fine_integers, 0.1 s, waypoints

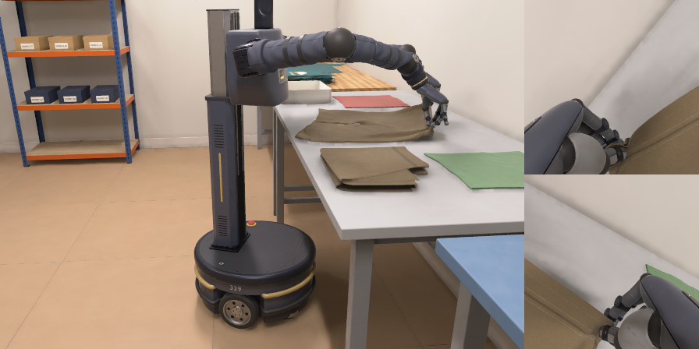R 670 -82 863, -3 -1 -100, 100 3 -3, 0, tips 16 39 125, 21 49 125, 9 51 127, -12 46 121, -27 88 110. L 663 241 866, -2 -1 -100, -100 -2 2, 0, tips 21 -41 125, 23 -54 127, 5 -45 125, -13 -47 121, -28 -49 109. Base. Camera 577 -1741 1230, -28 90 -33, 96 29 -1
66973,-8153,86336,-21786,-22407,377,0,1583,3869,12485,2146,4903,12526,852,5086,12726,-1224,4642,12126,-2740,8765,10968,66324,24100,86552,22320,-21801,-174,0,2116,-4062,12522,2255,-5427,12658,484,-4453,12453,-1285,-4727,12118,-2762,-4884,10931,0,0,0

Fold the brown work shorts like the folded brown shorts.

69656,-8378,85836,-21915,-22388,249,0,1920,7153,10854,1875,3023,11597,543,3819,12045,-1232,4813,12206,-2713,8890,10967,68861,24353,86052,22419,-21852,-90,0,1914,-7359,10865,1966,-3440,11794,501,-3822,12063,-1285,-4727,12117,-2762,-4884,10931,-22,0,-4
